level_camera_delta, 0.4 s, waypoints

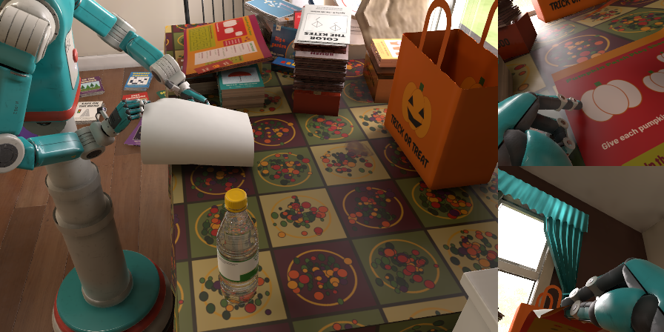R -234 531 890, 88 1 47, 21 -90 -38, 0, tips 6 31 82, 13 32 82, 4 30 44, -6 27 39, -14 27 36. L -132 643 984, 7 79 -61, -99 0 -10, 51, tips 11 14 78, 15 -70 82, 4 -23 48, -6 -23 42, -13 -23 39. Camera 1432, -1 63 78, 100 1 0

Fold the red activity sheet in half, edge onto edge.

R493551559465493501500t505509497i500493497m500500500r500500500l500500500 L499501500500500500496t499496502i499501500m500500500r500501501l501500500
